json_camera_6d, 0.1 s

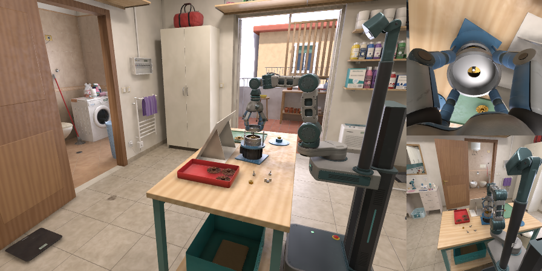R 318 -62 1428, 1 96 30, -66 -22 72, 96, tips 0 -57 157, 57 0 157, 0 57 157, -58 0 157. Base. Camera 585, -1 -96 -29
{"arm": {"position": [0.318, -0.062, 1.428], "rotation": [-0.755, 0.200, -0.624, -0.655, -0.219, 0.723], "gripper": 0.096, "thumb": [0.000, -0.057, 0.157], "index": [0.057, 0.000, 0.157], "middle": [0.000, 0.057, 0.157], "ring": [-0.058, 0.000, 0.157]}, "base": [0.000, 0.000, 0.000]}

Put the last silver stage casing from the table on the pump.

{"arm": {"position": [0.318, -0.045, 1.433], "rotation": [-0.755, 0.200, -0.624, -0.655, -0.218, 0.723], "gripper": 0.081, "thumb": [0.000, -0.035, 0.153], "index": [0.021, 0.002, 0.148], "middle": [0.000, 0.021, 0.149], "ring": [-0.022, 0.002, 0.149]}, "base": [0.000, 0.000, 0.000]}
